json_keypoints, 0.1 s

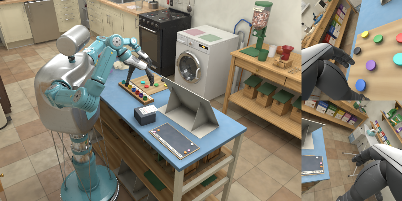R 489 -231 487, 0 0 -100, 100 0 0, 96, tips 15 -12 123, 21 106 124, 4 106 125. L 346 704 123, 0 0 -100, -99 14 0, 80, tips 15 1 124, 24 -91 125, 6 -97 125. Base. Camera 703 -1304 1090, -12 83 -55, 99 15 0
{"right": {"points": [488.9, -230.8, 607.5, 430.8, -230.6, 487.5, 546.8, -230.5, 487.4], "thumb": [15.0, -12.0, 123.1], "index": [21.2, 105.6, 124.3], "middle": [4.0, 106.3, 125.3]}, "left": {"points": [346.4, 703.8, 243.4, 296.5, 710.8, 123.4, 396.0, 696.9, 123.3], "thumb": [14.8, 1.4, 124.4], "index": [24.0, -91.2, 125.2], "middle": [6.0, -96.7, 125.1]}, "base": [0.0, 0.0, 0.000]}

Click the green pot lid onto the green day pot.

{"right": {"points": [488.9, -230.9, 607.4, 430.8, -230.6, 487.5, 546.8, -230.6, 487.4]}, "left": {"points": [369.2, 678.9, 231.4, 329.6, 682.0, 111.4, 408.6, 675.8, 111.3], "thumb": [14.8, -10.6, 124.4], "index": [24.0, -78.2, 125.2], "middle": [6.0, -84.7, 125.1]}, "base": [0.1, -0.1, 0.000]}
